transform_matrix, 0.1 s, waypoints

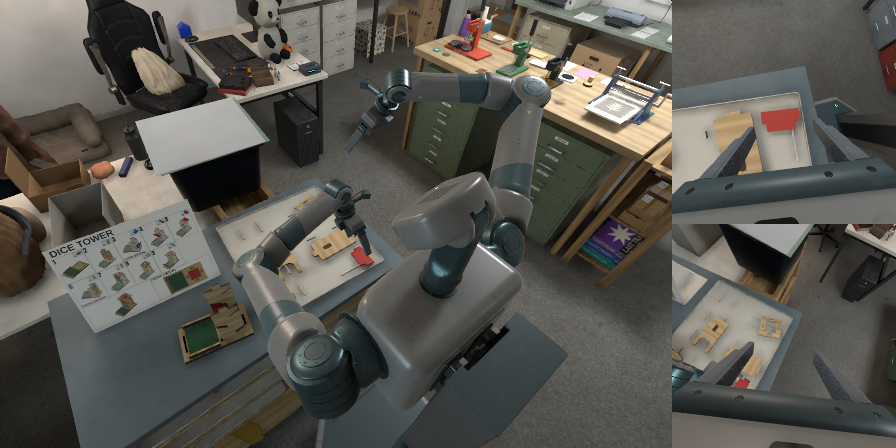R 642 -322 398, 46 9 -88, 27 -96 4, 110. L 469 -202 104, -18 -25 -95, -98 10 16, 106. Base. Camera -95 356 1087, 52 -42 -75, -61 -79 2
right matrix: 0.847 0.270 0.458 0.642 0.256 -0.962 0.094 -0.322 0.466 0.037 -0.884 0.398; gripper: 0.110
left matrix: -0.055 -0.982 -0.178 0.469 -0.963 0.099 -0.250 -0.202 0.264 0.158 -0.952 0.104; gripper: 0.106
base: 0.000 0.000 0.000

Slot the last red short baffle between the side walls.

right matrix: 0.871 0.142 0.470 0.650 0.150 -0.988 0.020 -0.407 0.467 0.053 -0.883 0.414
left matrix: -0.097 -0.984 -0.150 0.464 -0.967 0.128 -0.218 -0.236 0.234 0.124 -0.964 0.059
